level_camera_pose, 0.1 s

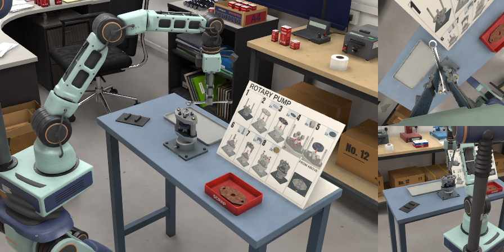R 85 769 1577, 0 100 1, 9 1 -100, 13. Base. Camera 981, 1 49 87, 100 -2 0
R521692644500600501509501400013 B500500500

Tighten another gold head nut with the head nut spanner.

R526696634500600500480500402000
